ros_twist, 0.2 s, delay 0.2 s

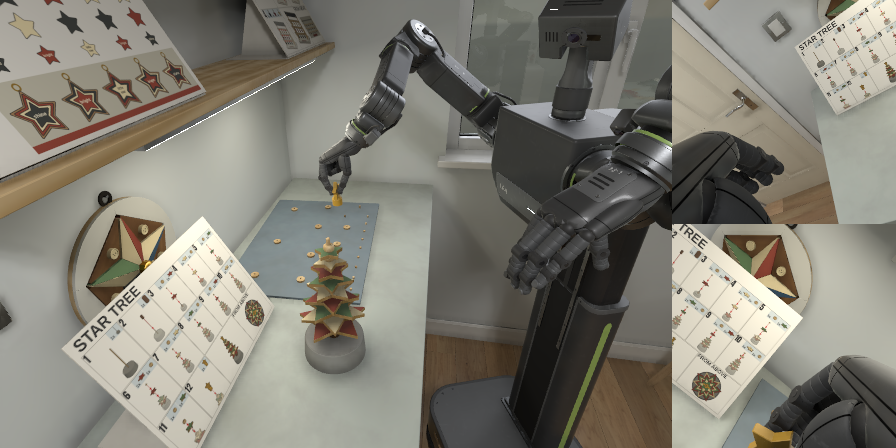R 536 -35 344, 3 8 -100, 93 -36 0, 3, tips 13 30 104, 19 46 106, 4 46 105, -9 36 47, -18 35 43. L 363 439 445, 0 0 -100, -100 0 0, 81, tips 13 10 103, 18 -89 104, 3 -90 105, -11 -90 102, -24 -88 86. Base. Camera 635 746 704, -11 -86 -49, -99 15 -5

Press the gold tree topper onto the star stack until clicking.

right_twist: {linear: {x: 0.053, y: 0.175, z: 0.052}, angular: {x: 0.00, y: 0.00, z: 0.00}}
right_gripper: {position: 0.000}
right_thumb: {thumb_x: 0.000, thumb_y: 0.000, thumb_z: 0.000}
right_index: {index_x: 0.000, index_y: 0.000, index_z: 0.000}
right_middle: {middle_x: 0.000, middle_y: 0.000, middle_z: 0.000}
right_ring: {ring_x: 0.000, ring_y: 0.000, ring_z: 0.000}
right_little: {little_x: 0.000, little_y: 0.000, little_z: 0.000}
left_twist: {linear: {x: 0.000, y: 0.000, z: 0.000}, angular: {x: 0.00, y: 0.00, z: 0.00}}
left_gripper: {position: 0.081}
left_thumb: {thumb_x: 0.000, thumb_y: 0.000, thumb_z: 0.000}
left_index: {index_x: 0.000, index_y: 0.000, index_z: 0.000}
left_middle: {middle_x: 0.000, middle_y: 0.000, middle_z: 0.000}
left_ring: {ring_x: 0.000, ring_y: 0.000, ring_z: 0.000}
left_little: {little_x: 0.000, little_y: 0.000, little_z: 0.000}
cmd_vel: {linear: {x: 0.000, y: 0.000}, angular: {z: 0.00}}
